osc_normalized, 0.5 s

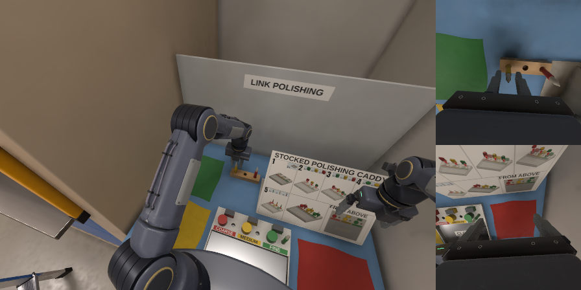R 384 -316 253, 1 0 -100, 0 -100 0, 110. L 578 108 91, 0 0 -100, 0 -100 0, 31. Base. Camera 49 25 786, 65 22 -73, 32 -95 0

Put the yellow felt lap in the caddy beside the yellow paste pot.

[0.000, 0.000, 0.000, 0.000, 0.000, 0.000, -1.00, 0.000, -0.009, -0.138, 0.000, 0.000, 0.000, 0.44, 0.000, 0.000, 0.000]
